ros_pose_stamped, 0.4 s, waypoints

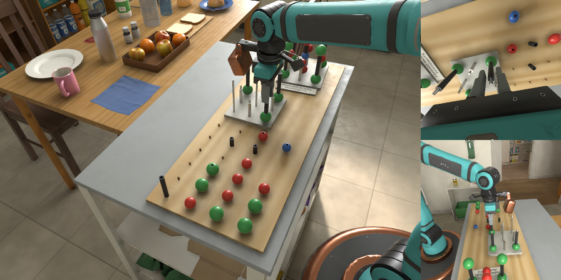R 538 -230 120, 0 0 -100, 0 100 0, 23. Camera 288 502 689, 39 -61 -69, -88 -47 -7
pose: {position: {x: 0.5383, y: -0.2300, z: 0.1204}, orientation: {x: -0.002, y: -1.000, z: 0.002, w: 0.000}}
gripper: {position: 0.0230}

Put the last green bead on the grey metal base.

pose: {position: {x: 0.5436, y: -0.2025, z: 0.1719}, orientation: {x: -0.002, y: -1.000, z: 0.002, w: 0.000}}
gripper: {position: 0.0453}
